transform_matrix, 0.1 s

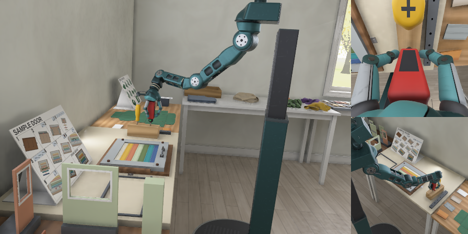R 597 -79 942, 0 0 -100, -34 -94 0, 44, tips 0 -34 153, 28 16 153, -22 13 153. Base. Camera -37 1610 1379, 27 -93 -24, -96 -29 7
matrix: 0.940 -0.341 0.005 0.597 -0.341 -0.940 0.000 -0.079 0.004 -0.002 -1.000 0.942; gripper: 0.044; thumb: 0.000 -0.034 0.153; index: 0.028 0.016 0.153; middle: -0.022 0.013 0.153
base: 0.000 0.000 0.000

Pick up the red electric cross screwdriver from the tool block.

matrix: 0.940 -0.341 0.004 0.597 -0.341 -0.940 0.001 -0.079 0.004 -0.002 -1.000 0.942; gripper: 0.040; index: 0.027 0.016 0.153; middle: -0.017 0.010 0.152
